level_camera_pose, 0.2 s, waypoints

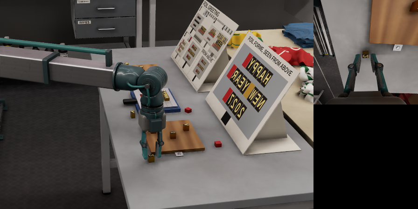R -3 774 1347, 0 100 0, 96 0 28, 27. Base. Camera 808, 1 42 91, 100 -2 0
R499694587500600500596500528027 B500500500

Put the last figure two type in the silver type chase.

R499695587500600500596500528007
